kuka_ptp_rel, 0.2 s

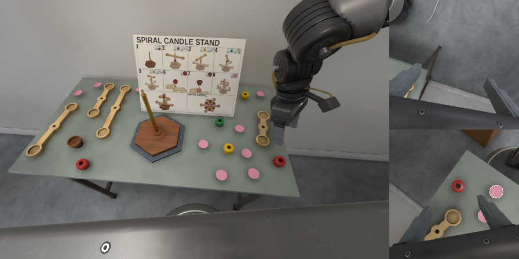R joints 126 31 -125 130 -75 32 137, 359 -300 884, -29 -25 -92, -65 76 -1, 79. L joints 141 34 91 90 55 40 134, 231 744 950, 0 0 -100, 0 100 0, 110. Torso joints 584. Base. Head -4 55. Camera 122 -4 1269, 57 -3 -82, -6 -100 0

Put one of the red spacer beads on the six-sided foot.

R: PTP_REL {A1 -2.58, A2 -7.54, A3 -2.50, A4 2.07, A5 1.58, A6 -2.24, A7 -2.98}
R: GRIP(73.0)
L: PTP_REL {A1 -0.03, A2 0.08, A3 0.04, A4 -0.04, A5 -0.01, A6 -0.03, A7 -0.01}
